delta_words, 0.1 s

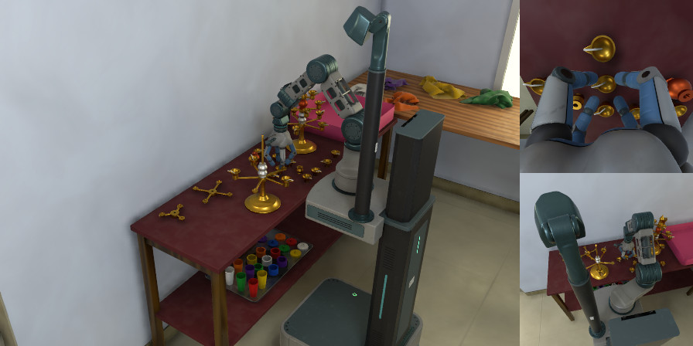R 86 1214 2146, 0 100 -1, -17 1 99, 47, tips 0 -33 157, 32 0 157, 0 33 157, -32 0 157. Base. Camera 1273, 0 51 86, 100 0 0

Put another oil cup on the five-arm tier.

R down 1 away 1 tipaway 0 open 1t500500500i500500500m500500500r501500500 B500500500
